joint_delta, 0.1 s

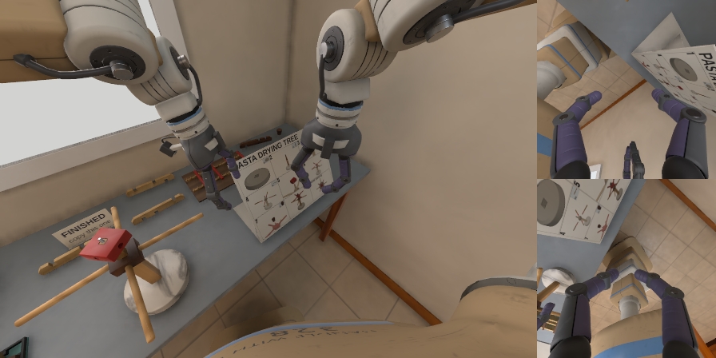R joints 146 25 -116 121 -64 42 -47, 308 -200 335, 0 0 -100, -61 -79 0, 22, tips 0 -19 146, 0 19 146. L joints 126 -3 -111 79 -54 46 -17, 373 -29 314, -11 -26 -96, 93 -37 0, 74, tips 0 46 146, 0 -45 147. Torso joints 521. Base. Camera 98 -31 612, 67 -20 -72, -29 -96 0

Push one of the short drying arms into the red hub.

R499503496499499498494501i500500500 L499493497490500504498500t500500500i500499500 B506493500
